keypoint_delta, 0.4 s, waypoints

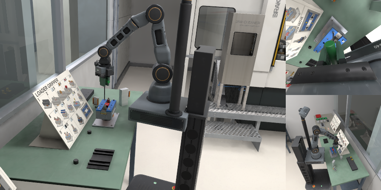R -194 455 1394, 0 100 -1, 68 0 73, 17. Base. Camera 1516, 2 34 94, 100 -6 0

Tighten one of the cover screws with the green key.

R500500500505500529495500472 B500500500
